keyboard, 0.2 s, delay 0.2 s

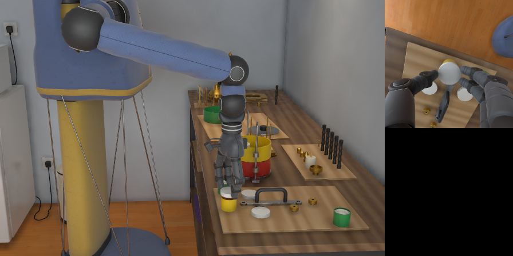R 115 596 1351, 0 100 1, -31 -1 95, 48, tips 0 -36 177, 15 35 178, -15 34 178. Base. Camera 677, 0 29 96, 100 0 0

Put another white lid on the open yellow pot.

> f6 x15
